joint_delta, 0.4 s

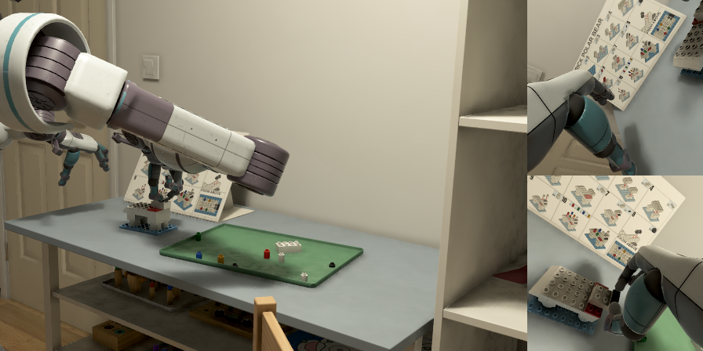R joints 80 49 -69 125 28 -92 82, 647 -155 97, 0 0 -100, 97 -26 0, 13, tips 24 34 134, 26 79 136, 9 55 79. L joints 76 52 -67 129 13 -73 40, 680 148 142, 40 26 -88, -84 48 -24, 119, tips 22 14 152, 30 -130 154, 6 -130 154. Torso joints 432. Camera -1048 -1081 567, 92 34 -20, 35 -94 3

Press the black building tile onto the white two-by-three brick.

R497500499498497503500487t500506498i501494498m500500500
